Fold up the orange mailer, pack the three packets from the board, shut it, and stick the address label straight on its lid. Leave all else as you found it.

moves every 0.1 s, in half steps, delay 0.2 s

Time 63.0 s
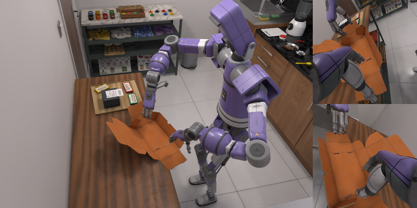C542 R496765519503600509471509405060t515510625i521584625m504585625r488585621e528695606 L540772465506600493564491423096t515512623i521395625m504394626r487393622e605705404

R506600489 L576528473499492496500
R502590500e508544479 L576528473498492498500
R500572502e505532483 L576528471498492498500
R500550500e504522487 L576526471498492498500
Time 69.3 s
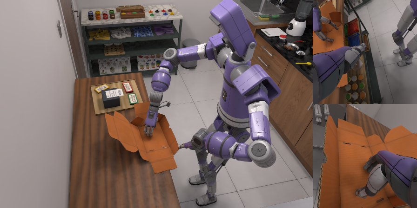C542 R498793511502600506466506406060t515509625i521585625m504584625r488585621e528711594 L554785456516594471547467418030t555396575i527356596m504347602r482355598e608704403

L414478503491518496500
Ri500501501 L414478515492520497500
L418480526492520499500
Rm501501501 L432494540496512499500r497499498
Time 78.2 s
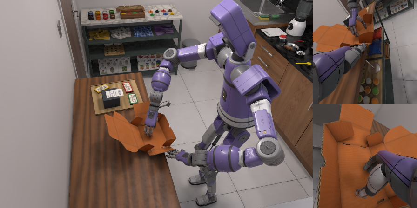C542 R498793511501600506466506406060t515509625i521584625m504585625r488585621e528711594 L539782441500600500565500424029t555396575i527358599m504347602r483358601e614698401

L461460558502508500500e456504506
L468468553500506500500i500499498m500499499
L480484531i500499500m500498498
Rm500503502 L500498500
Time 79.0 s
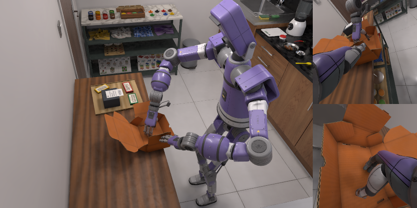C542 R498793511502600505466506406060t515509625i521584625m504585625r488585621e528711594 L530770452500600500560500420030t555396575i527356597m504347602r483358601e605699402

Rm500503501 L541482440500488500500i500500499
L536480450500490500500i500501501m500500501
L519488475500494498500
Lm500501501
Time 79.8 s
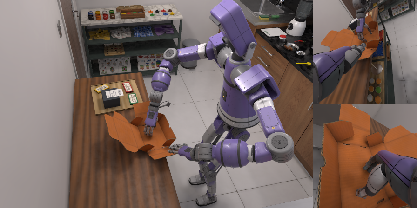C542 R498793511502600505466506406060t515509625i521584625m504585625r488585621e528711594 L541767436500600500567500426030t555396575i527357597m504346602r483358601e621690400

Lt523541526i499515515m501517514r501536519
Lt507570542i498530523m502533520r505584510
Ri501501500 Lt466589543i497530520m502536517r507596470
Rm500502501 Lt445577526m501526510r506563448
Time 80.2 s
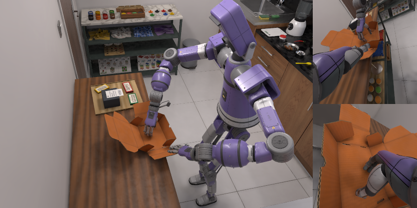C542 R498793511502600505466506406060t515509625i521584626m504585625r488585621e528711594 L541766436500600500567500426037t570410583i526363605m505353608r483364607e621690400

Lt455548507m500516503
Lt473523497i500503501r501502486
Lr500500494
Rt500502500i500498500m500498501r500497500 L495500505t493496500i500507501m500504500
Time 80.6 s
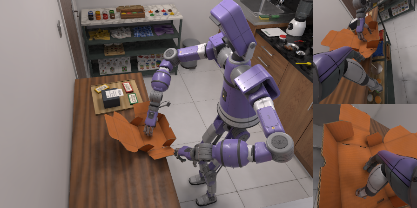C542 R498793511502600505466506406060t515509625i521584626m504585625r488585621e528711594 L541767436500600500567500426096t528503626i523393624m506390625r490460572e621690400

Rt500504500i500496500m500495500r500495500 L475496538498494500500t496488501i500512501m500508500
Rt500504500i500495500r500495500 L452490575498488498500t498483501i500515501m500513500
Rt500504500i500498500m500498500 L440488597496486497500t499486500i500513500m500513500
Rt501516498i500490499m500495499 L440486597496486497500t500487500i500513500m500513500
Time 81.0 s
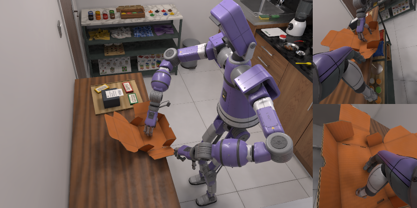C542 R498793511501600505466506406058t515511625i521583625m504584625r488583622e528711594 L539766438500600500569500427091t516505624i523401625m506397625r490460566e619691400

Rt502528494i500483498m500491499 L442486597498486498500t500493500i500506500m500512500e413536519
Rt502529492i500479497m500489498 L440488595498484498500t500494500i500506500m500511500
Rt499488502i501500501m500501501 L438494596496482497500i500504500m500505500
Ri501508502m500506502 L435498598498478498500t500497500i500502500m500501500
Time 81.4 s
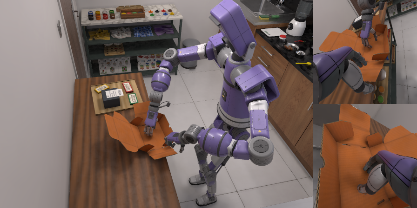C542 R498793511502600505466506406037t516527623i520579625m504578624r488580622e527711594 L527763458503600498575497434058t515489624i523417625m506414625r490460566e603699402

Ri501515502m500508502 L434510592498472498500t501487499i500506500m500505500r500499498
Ri500515502m500508502 L435526586498466498500t500498500i500502500m500502500r500499500
Ri500516502m500507502 L446544563498472498500t500503500i501500500m500501500
Ri500517501m500507502 L460556539500480500500i500498500r500500501
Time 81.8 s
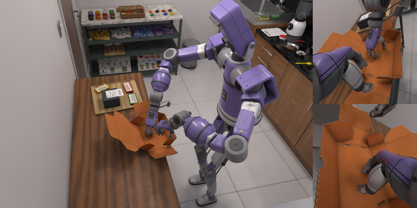C542 R498793512502600506466507406041t515517625i521571624m504576624r488580622e527711594 L514763478505600497585494447048t515483624i523421625m506420625r490460566e582708412

Ri500518501m499507502 L477560516500488500500
R502514500504502499500i500515501m499506502 L487560504500494498500
R496504497505512497500i500512501 L489560496498496498500e497518516
R491494496505524497500m500504501 L485554495e497514514
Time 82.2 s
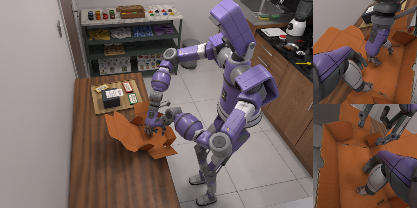C542 R498793512502600506466506406050t515515625i521579625m504580625r488580622e527711594 L505773488507600497592493461050t515486624i524421625m506421625r490459566e572717423

R479492504504526499500i500505500 L481550490e497514514
R471496513502518500500i500494500m500499500 L481546490e497514514
R468500521502512500500i500490499m500496499 L482540489
R470504521500510500500i500491499m500495499 L481538490
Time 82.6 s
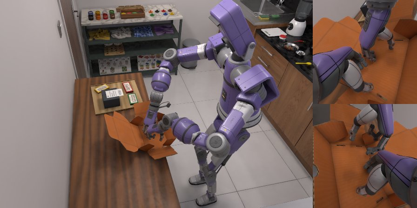C542 R496792511504600507454508411058t515515625i521590626m504584626r488580622e528711594 L502785487508600497592491463050t515486624i523421625m506421625r490459566e571721426

R481504515 L487524494
Ri500498500
R500500502500502500500 L500502498
hold
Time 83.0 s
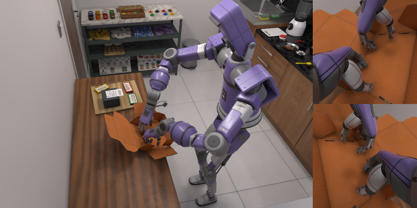C542 R490792515504600507448508415050t515515625i521580625m504580626r488580622e528711595 L498792485508600497592491463050t515486624i523421625m506421625r490459566e570723429

R500502500
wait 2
R502502500
L500502500
R502502500
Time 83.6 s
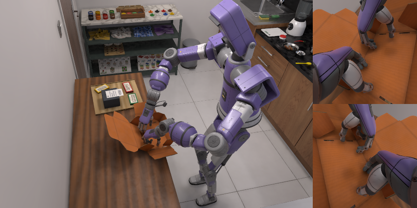C542 R490792515504600507447508415050t515515625i521579625m504579625r488580622e528711595 L498792485508600497592491463050t515486624i523421625m506421625r490459566e570723429

hold
hold
R486502497500502500500 L484502497500502500500
R472502495500506500500 L469500494500506500500
R465500494500508498500 L458500494500508500500
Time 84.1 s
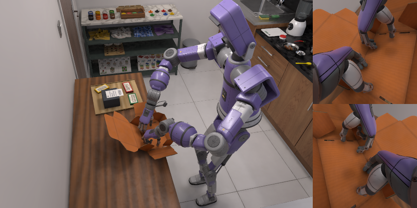C542 R490792515504600507447508415050t515515625i521579625m504579625r488580622e528711595 L498792485508600497592491463050t515486624i523421625m506421625r490459566e570723429

R467500494500508498500 L458500494500508500500
R467500494500508500500 L460500495500508500500
R467500494500508502500 L461500493500508500500
R467500494500508500500 L459500492500506500500
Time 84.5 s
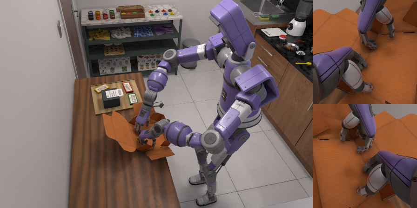C542 R484792514506600507443509418050t515515625i521579625m504579625r488580621e527711591 L490792484508600496591491458050t515486624i523421625m506421625r490459566e566721432

R473502493500506500500 L465498494500506500500
R504500489500500500500e496494489 L495482503500508500500
R540498481500492500500 L526460511500512500500
R559496478502488500500 L540430505502520502500e517466452
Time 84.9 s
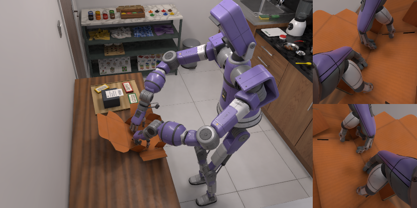C542 R477792513506600507439509421050t515515625i521579625m504579625r488580621e526712586 L482792482508600496588491454050t515486624i523421625m506421625r490459566e561720437

R557498480500488500500 L534412494504526503500e518456448
R535498486 L527402487503530505500e517452450
R513500496500498500500 L521412486504532503500
L510436479501534506500
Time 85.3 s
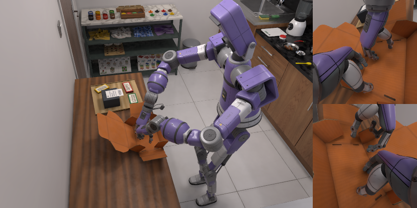C542 R487791509505600507445509417050t515515625i521579625m504579625r488580621e526711588 L488778483506600496581493442050t515486624i523421625m506421625r490459566e564714429

L501462474501536508500
L495482471501536508500
L492486468498536510500
L490490468498536510500
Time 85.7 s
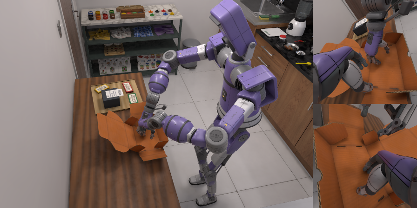C542 R489791508505600507445509417050t515515625i521579625m504579625r488580621e526711588 L491765480501600496568496426050t515486624i523421625m506421625r490459566e567708422

L488490467498534510500
L488490467498536510500
L489488470498534510500
L493494482501522506500
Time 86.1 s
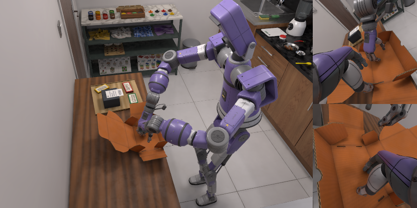C542 R489791508505600507445509417050t515515625i521579625m504579625r488580621e526711588 L488762472492600496544500410050t515486624i523421625m506421625r490459566e567707422

L497498493
hold
hold
hold
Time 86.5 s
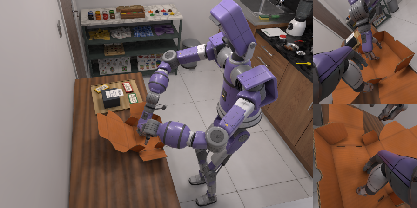C542 R489791508505600507445509417050t515515625i521579625m504579625r488580621e526711588 L487761468487599498529502404050t515486624i523421625m506421625r490459566e566707423

hold
L498500498498500500500
hold
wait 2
R500504500 L487514502500500502500t500494500i500505500m500505500
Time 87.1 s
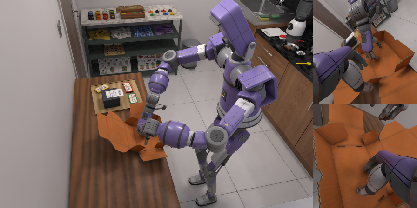C542 R489791508505600507445509417050t515515625i521579625m504579625r488580621e526711588 L486760468487599497529501404050t515486624i523421625m506421625r490459566e566707423

R500506500 L475526504t500488500i500511500m500511500
R500508500500498500500 L469534504500502502500t500488500i500512500m500512500
R498506500 L467532504497502504500t500493500i500507500m500507500
R500506500 L469532504497502504500t501492498i500504499m500504499r500500499
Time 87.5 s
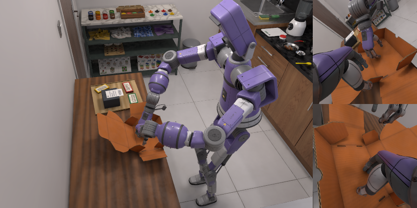C542 R489792508505600507445509417050t515515625i521579625m504579625r488580621e526712588 L484763468486599497529501404040t515481624i523426625m506426625r490459566e564708425

R500508500 L471530505497502504500t500501500i500502500m500501500r500501500
R500510500500498500500 L481530503t500498500i500502500m500502500
R500512502 L492530501i500500501m500501500
R502514502502498498500i500502500m500502500 L498528500t501483495i499508498m500508497r500499498
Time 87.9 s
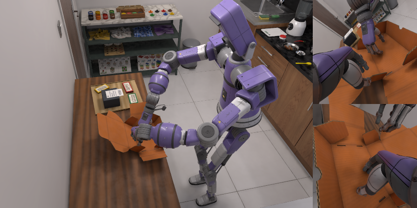C542 R489792508504600507446508416049t515515625i521578625m504578625r488580621e526712588 L477770469484599496527501404023t516471623i523434625m506434625r490460565e559711433

R502516502i500503501 L498526500t500500501i500501500m500501500r500499500e499506504
R502518502m500503501 L498528500t500495499i500504499m500502500e497506506
R503520505i500504501m501504501 L498526500t501489496i499507498m500505498r500500498
R503520505504498499500i501506501 L498516500t500504501i501498501m500498501r500501501
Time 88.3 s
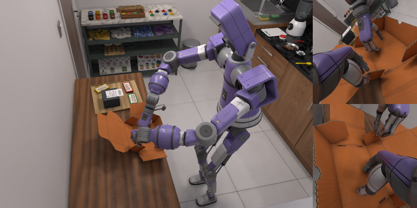C542 R488793507504600506447507415047t515515625i521576625m504578625r488580621e526712587 L477776469484599496527500404013t516466623i523438625m506438624r490459565e558713435

Lt499508502i501495501
Ri500507501m500504501 Lr500500502
Ri500508501
Rm500505501
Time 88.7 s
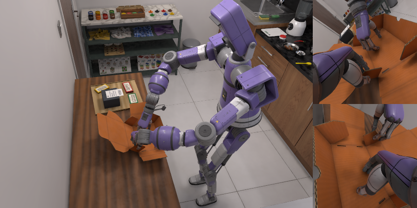C542 R488793507503600505448506415047t515515625i521576625m505578625r488580621e526713588 L477779470484599496527500404017t515468624i524437625m506436625r490460566e558714437

R503520505i500509501
Ri500510501 L496498499
L494498499
Ri500511502m499505502 L494498499
hold
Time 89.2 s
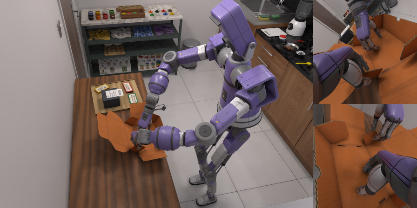C542 R488793508503600505448506415048t515515625i521577625m504579625r488580621e526713588 L477779469484599496527500404021t515471624i524436625m506436625r490460566e558714437

Ri501512501
hold
Ri501513500 Lt500495500i500504500m500505500
hold
Ri501514500 Li500504500m500505500
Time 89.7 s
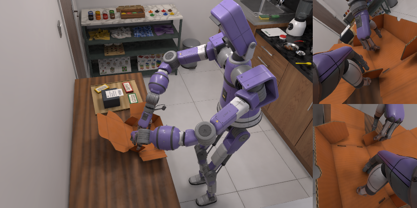C542 R488793508503600505448506415048t515515625i521577626m504580625r488580621e527713588 L476779469484599496527500404021t515471624i524436625m506436625r490460566e557714437

Lt500496500i500504500m500505500
Ri501515500 Li500504500m500505500
Lt500496500i500504500m500505500
Rm499503501 Lt500496500i500505500m500505500
